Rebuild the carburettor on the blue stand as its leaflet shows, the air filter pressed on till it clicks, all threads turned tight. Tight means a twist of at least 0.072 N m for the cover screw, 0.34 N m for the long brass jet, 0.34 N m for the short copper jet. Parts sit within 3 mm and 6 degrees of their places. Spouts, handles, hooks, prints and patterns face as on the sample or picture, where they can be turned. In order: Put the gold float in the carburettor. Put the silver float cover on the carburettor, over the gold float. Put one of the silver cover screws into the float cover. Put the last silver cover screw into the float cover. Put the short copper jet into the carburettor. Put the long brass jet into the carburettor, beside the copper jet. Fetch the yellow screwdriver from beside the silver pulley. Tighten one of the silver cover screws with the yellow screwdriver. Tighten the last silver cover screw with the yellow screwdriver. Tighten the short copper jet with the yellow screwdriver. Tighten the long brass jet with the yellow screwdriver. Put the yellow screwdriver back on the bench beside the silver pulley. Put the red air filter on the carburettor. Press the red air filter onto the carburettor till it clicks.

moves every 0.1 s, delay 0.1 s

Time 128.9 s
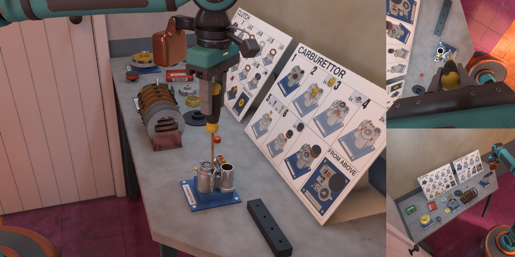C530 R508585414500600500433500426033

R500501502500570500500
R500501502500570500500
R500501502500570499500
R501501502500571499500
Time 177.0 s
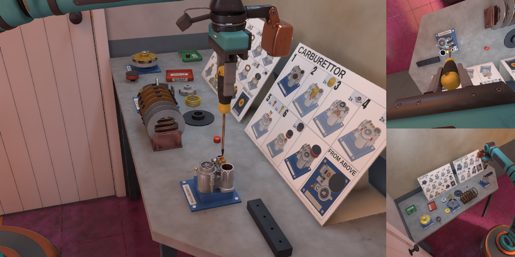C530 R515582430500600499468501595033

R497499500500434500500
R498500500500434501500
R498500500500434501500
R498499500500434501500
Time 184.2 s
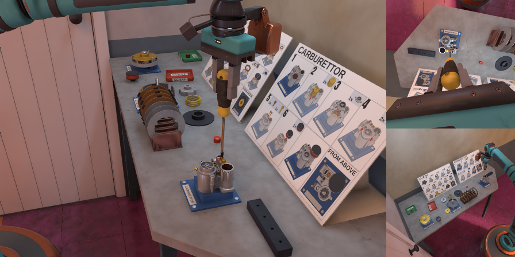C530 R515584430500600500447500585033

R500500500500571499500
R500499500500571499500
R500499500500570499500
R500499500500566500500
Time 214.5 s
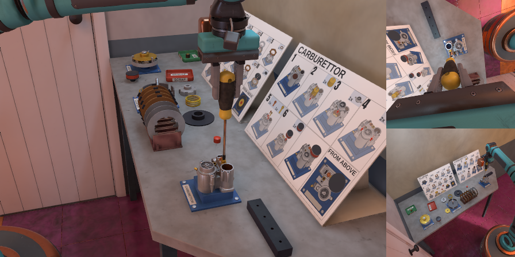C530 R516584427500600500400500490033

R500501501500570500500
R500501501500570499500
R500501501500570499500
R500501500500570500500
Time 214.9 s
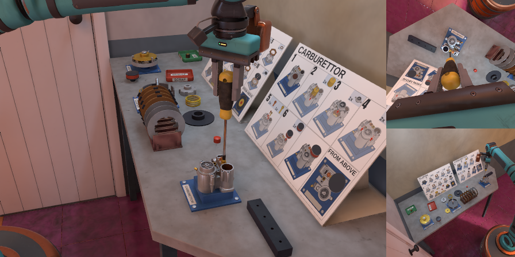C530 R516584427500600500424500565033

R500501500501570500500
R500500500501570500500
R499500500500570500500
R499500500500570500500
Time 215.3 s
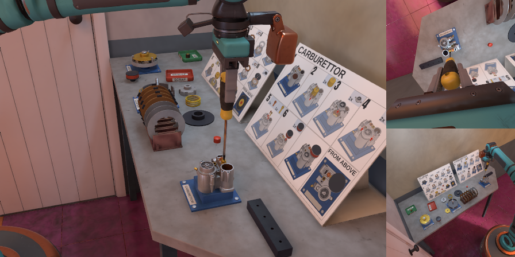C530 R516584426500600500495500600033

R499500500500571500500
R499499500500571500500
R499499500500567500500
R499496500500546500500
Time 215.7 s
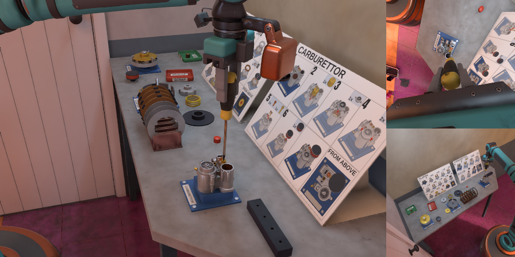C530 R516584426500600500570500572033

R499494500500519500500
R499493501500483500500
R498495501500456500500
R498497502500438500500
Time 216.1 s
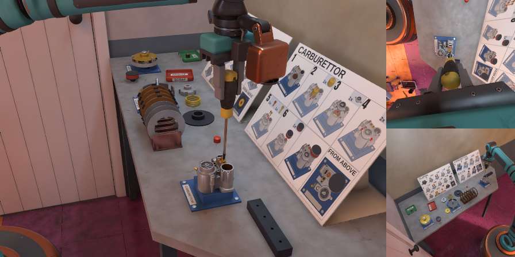C530 R516583426500600500581500559033

R498498501500432500500
R499498501500432499500
R499499501500432499500
R498499501500432499500
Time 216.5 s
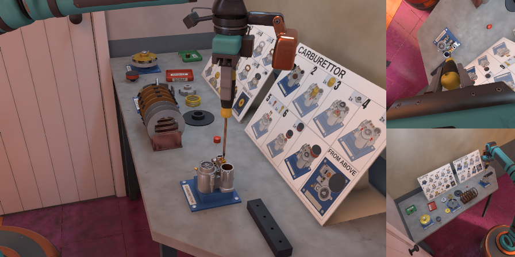C530 R516583426500600500517500599033

R497499501500431500500
R497498501500431500500
R498498501500431500500
R498499501500431500500
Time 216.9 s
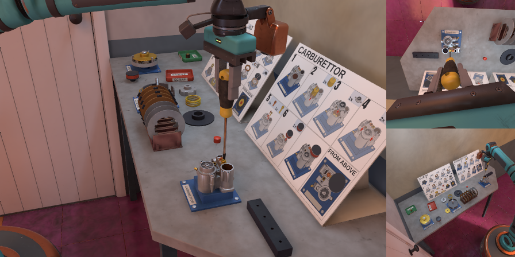C530 R516583427501600500441500581033

R498499500500431500500
R498499500500431500500
R498498500500431500500
R498499500499431500500
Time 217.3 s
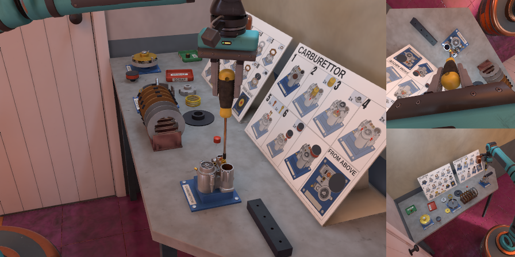C530 R516583427501600501401501513033

R498499500499435500500
R498500500499453500500
R499500500500475500500
R499502500
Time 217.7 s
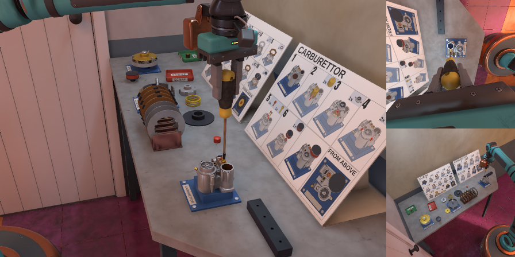C530 R515583426501600500415501448033

R499503500
hold
hold
hold
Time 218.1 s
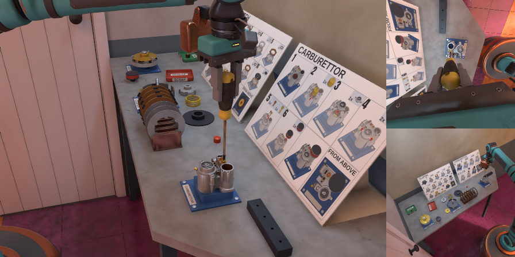C530 R515584426501600500417501445033

R499500501500522501500
R500500501500545501500
R500501501500564500500
R500501501500569500500
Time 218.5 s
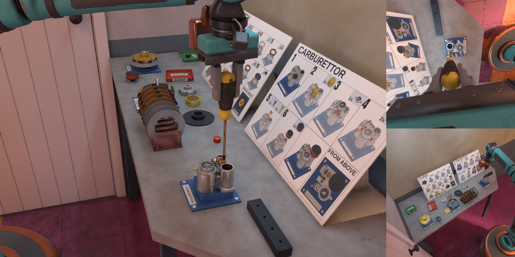C530 R516584426500600500404500471033

R499501501500570500500
R500501501500570500500
R500501501500571500500
R500501501500571500500
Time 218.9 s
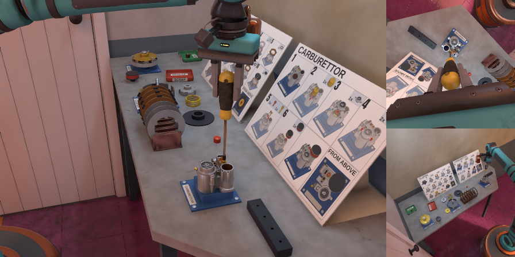C530 R516584427500600500413500549033

R500501500500571500500
R499501500500570500500
R499500500500570500500
R499500500500570500500
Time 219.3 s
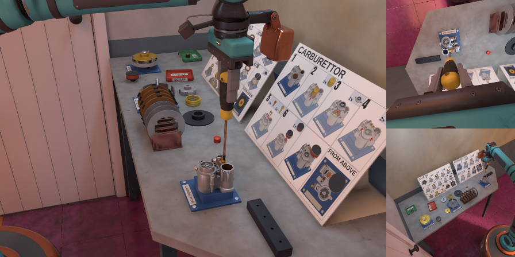C530 R516584426500600500475500597033

R499500500500571500500
R499500500500571500500
R499499500500570500500
R499499500500566500500
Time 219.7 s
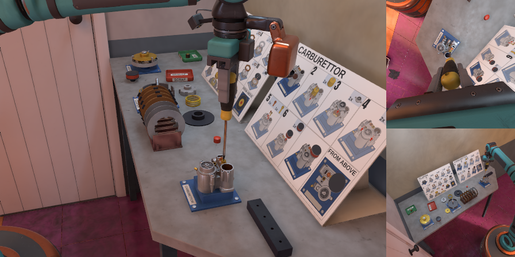C530 R516584426500600500554500584033

R499496500500546500500
R499494501500520500500
R499493501500483500500
R498495501500456499500
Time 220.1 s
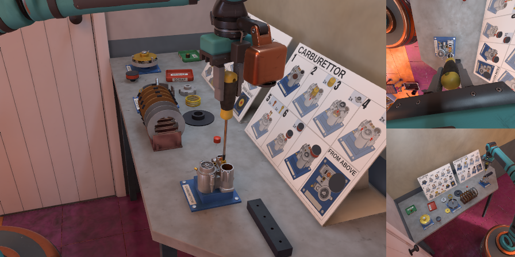C530 R516583426500600500587500550033

R498497501500438499500
R498498502500433499500
R498498502500431500500
R499499502500431500500
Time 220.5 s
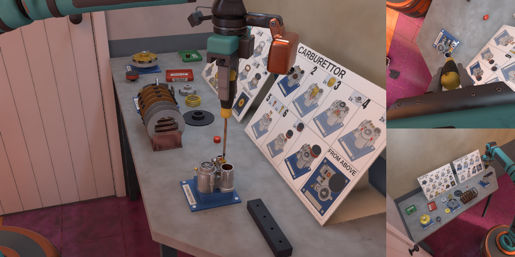C530 R516583426501600500536500593033

R498499501500431500500
R498499501500431500500
R497498501500431500500
R498498501500431500500
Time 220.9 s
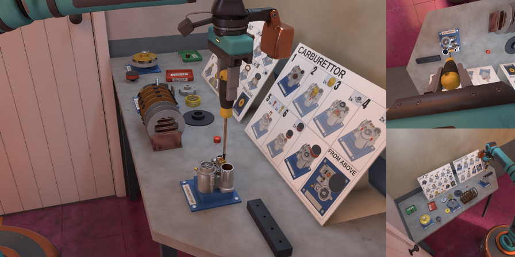C530 R516583427500600500467500594033

R498499500500431500500
R498499500500431500500
R498499500500431500500
R498498500500431500500
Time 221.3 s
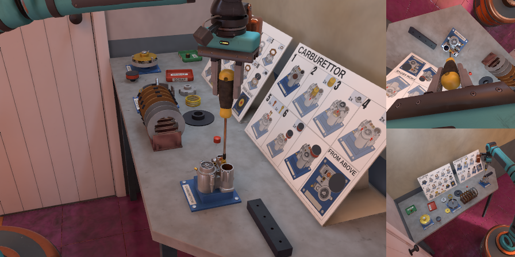C530 R516583427500600500405500532033

R498499500500431500500
R498499499500435500500
R498500500500454500500
R498500500500475500500
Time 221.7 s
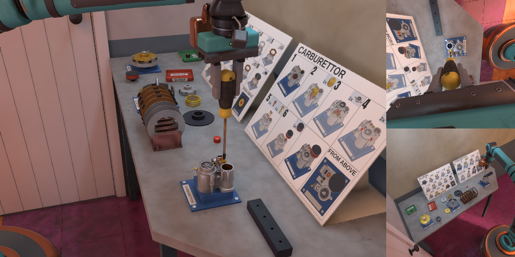C530 R515583426500600501410501456033

R499502500
R499503500
hold
hold
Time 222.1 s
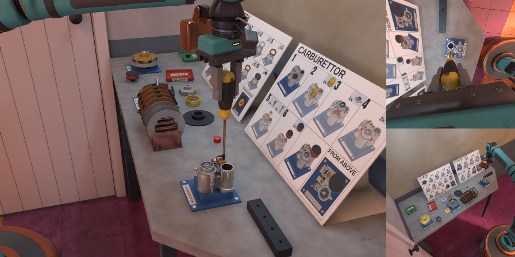C530 R515584426500600501417501444033

hold
R499499501
R499496500
hold
R499496500
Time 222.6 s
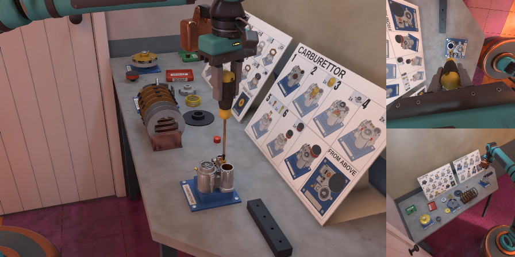C530 R515583426500600501417500444033

R499500500
R499504500
hold
R499502501
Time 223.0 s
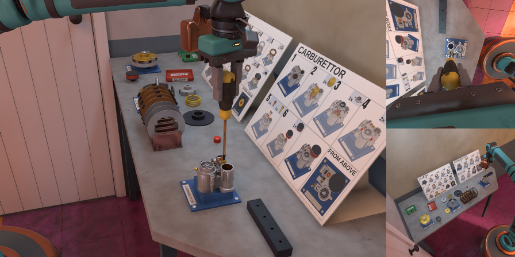C530 R515584426500600501417500445033

hold
hold
R500501501500522500500
R500501501500545500500
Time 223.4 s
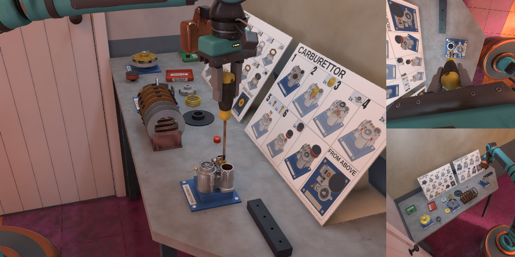C530 R515584426500600500417500445033

R500501501500564500500
R500501501500569500500
R500501501500570500500
R500501501500570500500
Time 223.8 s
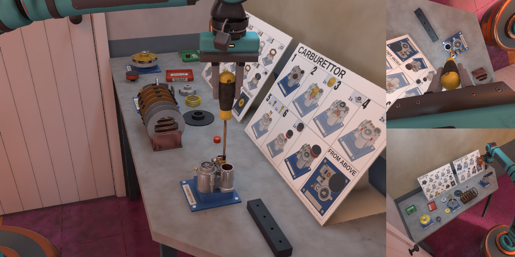C530 R516584426500600500401500510033

R500501501500570500500
R500501500500570500500
R500501500500570500500
R500501500500570500500
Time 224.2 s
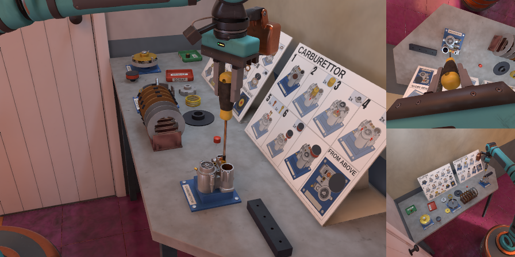C530 R516584426500600500439500579033

R499500500500570500500
R499500500500571500500
R499500500500571500500
R499500500500571500500
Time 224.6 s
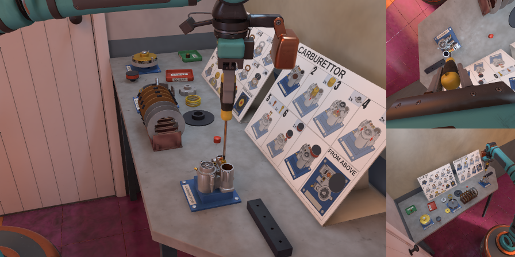C530 R516584426500600501516499599033

R499499500500570500500
R499499500500566500500
R499496500500546500500
R499494500500519500500
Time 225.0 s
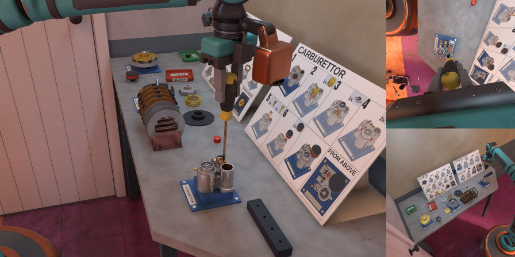C530 R516584426500600501581499558033

R499493501500483500500
R499495501499456500500
R499497502499438500500
R499498502500433499500
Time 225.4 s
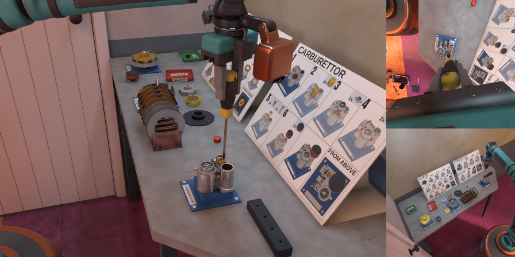C530 R517583426500600500569500572033

R498498502500432499500
R498498501500432499500
R497499501500431500500
R498499501500431500500
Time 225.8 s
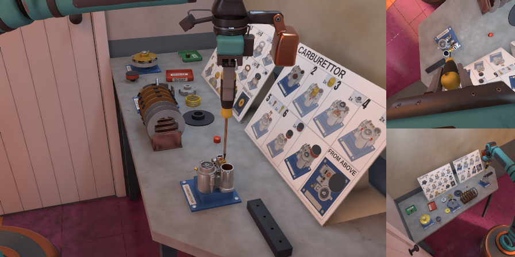C530 R516583426501600500497500600033

R498499501500431500500
R498499501500431500500
R497499501500431500500
R497499501500431500500
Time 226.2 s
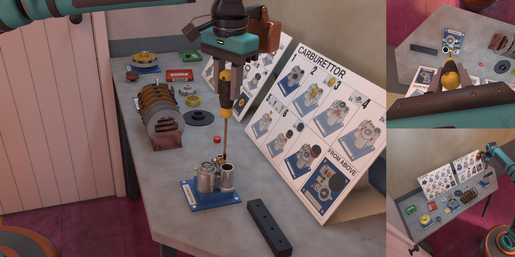C530 R516583426501600500426500567033

R497498500500431500500
R498498500500431500500
R498498499500431500500
R499499500499435500500
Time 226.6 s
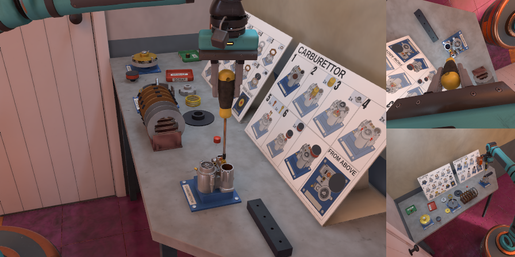C530 R516583426501600501400501493033

R499500500499453500500
R499501500
R499502500
R499503500
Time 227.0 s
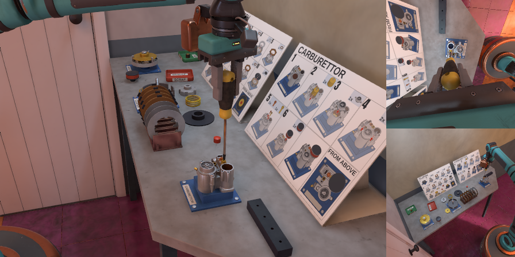C530 R516584426500600500416500445033

hold
R499502501500500500500
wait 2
R499499500
R499496500
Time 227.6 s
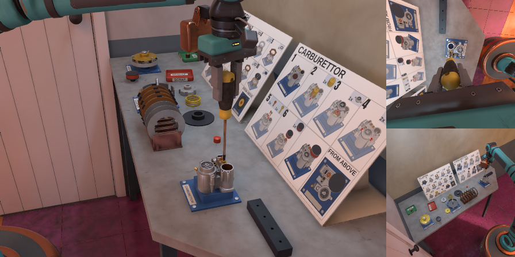C530 R515584426501600500417500445033

hold
R498496501
R498500501
R498504501
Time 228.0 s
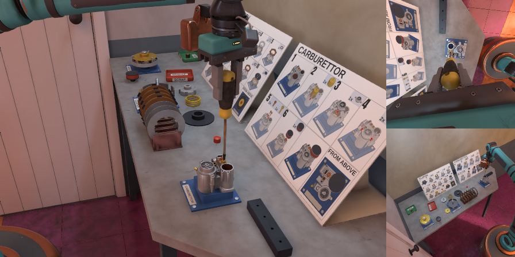C530 R515583426500600500417500445033

hold
R499502501
hold
hold
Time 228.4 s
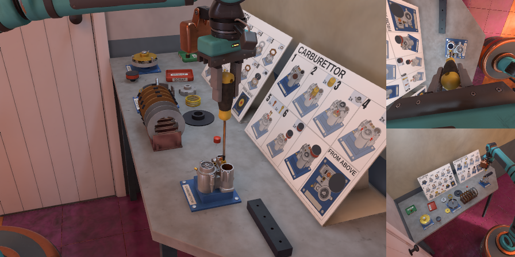C530 R515584426501600500417501445033

R499500501500522500500
R500500501501545500500
R500501501501563500500
R500501501501569500500
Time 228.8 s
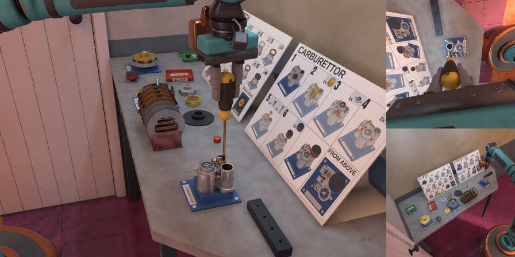C530 R515584426500600500404500471033

R500501501500570500500
R500501501500570500500
R500501501500570500500
R500501500500570500500
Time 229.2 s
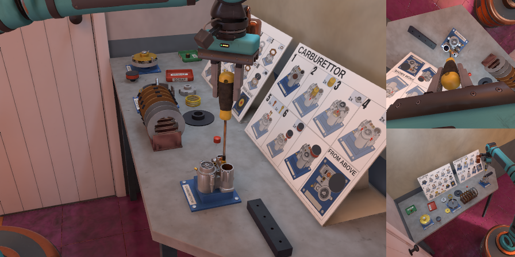C530 R516584427500600500413500549033

R499501500500570500500
R499501500500570500500
R499500500500571500500
R499500500500571500500
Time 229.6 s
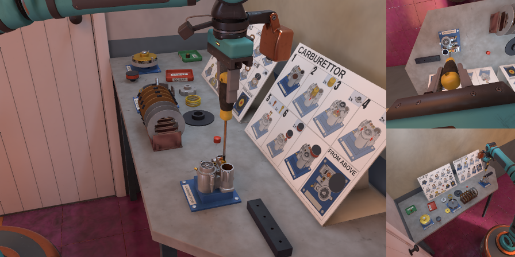C530 R516584426500600500475500597033

R499500500500571500500
R499500499500570500500
R499499499500570500500
R499499499500566500500
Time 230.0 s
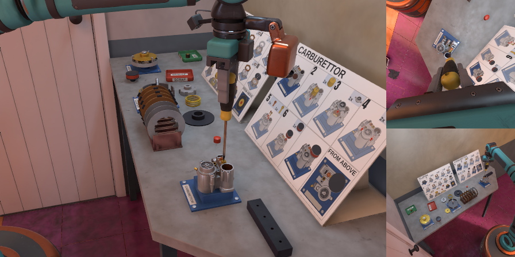C530 R516584426501600500553499585033

R499496500500546501500
R498494501500519500500
R498493501500483500500
R498495501500456500500
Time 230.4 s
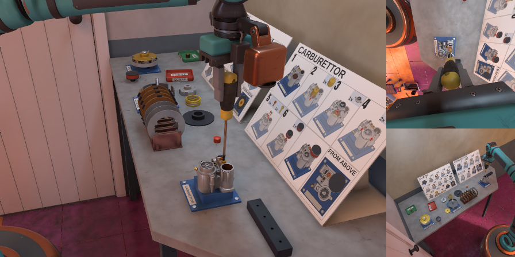C530 R516584426500600500586500550033

R499497501500439500500
R500499502500433500500
R499499502500432499500
R498498502500431499500
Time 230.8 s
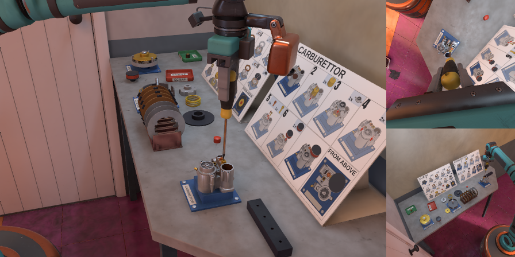C530 R516583426500600500536500593033

R498498501500431499500
R498498501500431500500
R498499501500431500500
R498499501500431500500
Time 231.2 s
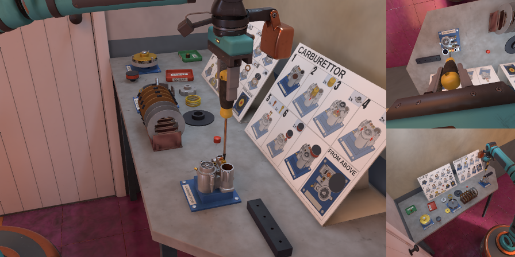C530 R516583427500600500458500591033

R498499500500431500500
R498499500500431500500
R498499500500431500500
R498499500500431500500
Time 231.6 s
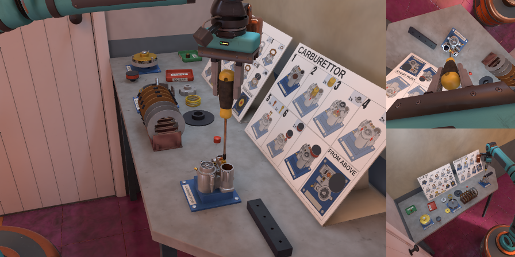C530 R516583427500600500405500533033

R498498500500431500500
R498498500499435500500
R498499500499453500500
R498501500
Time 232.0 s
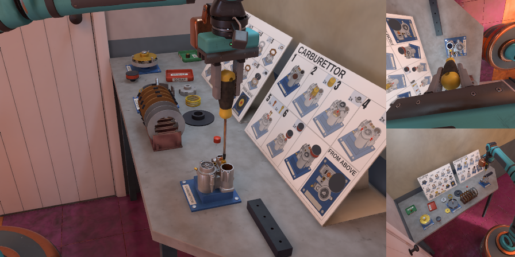C530 R516583426500600501407501464033

R499502500500492500500
R499503501
R499502501
hold
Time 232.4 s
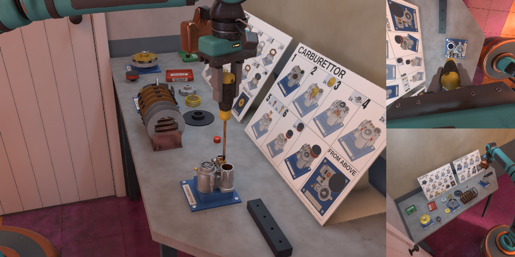C530 R515584426500600500417500445033

hold
hold
R500501501500521500500
R500501501500542500500
R500501501501560500500
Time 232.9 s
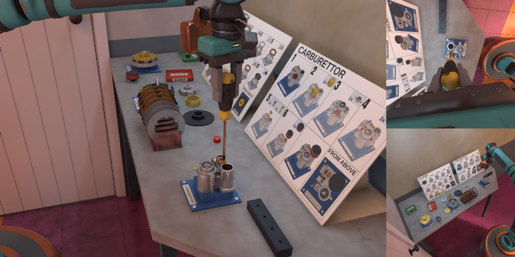C530 R515584426500600500415500448033

R500501501501564500500
R500501501501566500500
R500501501500566500500
R500501501500566500500
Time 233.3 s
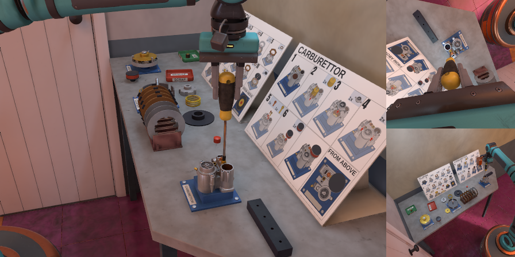C530 R516584426500600500401500515033

R499501500500565500500
R499501500500565499500
R499501500500566500500
R500501500500566500500
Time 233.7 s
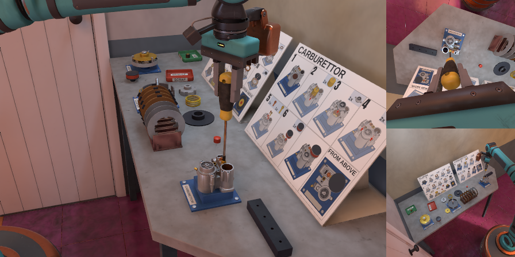C530 R516584426500600500438500579033

R500501500500566500500
R499501500500566500500
R499501500500566500500
R499501500500566500500
